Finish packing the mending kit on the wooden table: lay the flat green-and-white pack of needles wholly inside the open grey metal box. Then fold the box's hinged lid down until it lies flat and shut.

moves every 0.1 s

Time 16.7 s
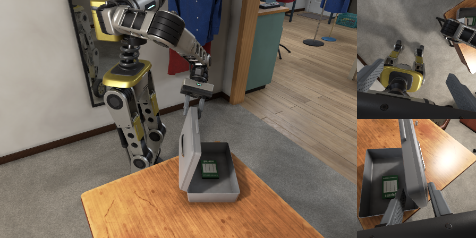C535 R513633441481566428405469497042e493553431 L509538515500600500473500404110e512496585

R522506499507479522500
R522507497507479522506
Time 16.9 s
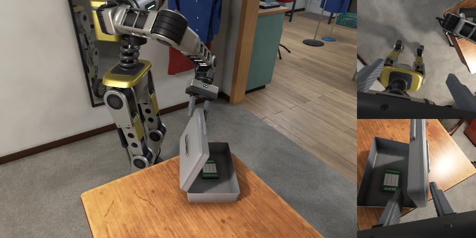C535 R518635440481567428413454480052e495553434 L509538514500600500473500404110e512496585

R523510496507479522500
R524513496507479522506
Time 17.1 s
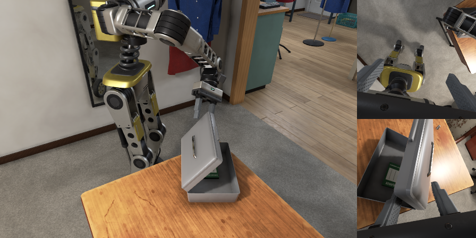C535 R523637439481568429426442465058e497553436 L509538514500600500473500404110e512496585

R524516497507478522500e508515508
R524519498507478521504e507519507
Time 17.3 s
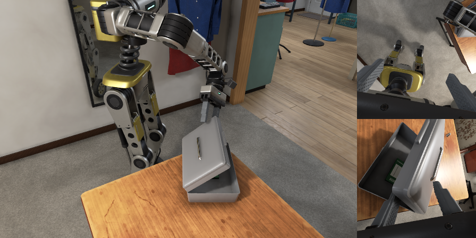C535 R529641438481569430444434451062e499556438 L509538514500600500473500404110e512496585

R522522499507480520500e508520510
R521523499506481518500e507522510
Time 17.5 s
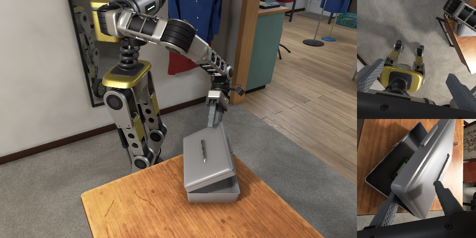C535 R534646438481569431462430440062e501561440 L509538514500600500473500404110e512497585

R517523500505483515500e505521509
R513521500505486513504e505517510
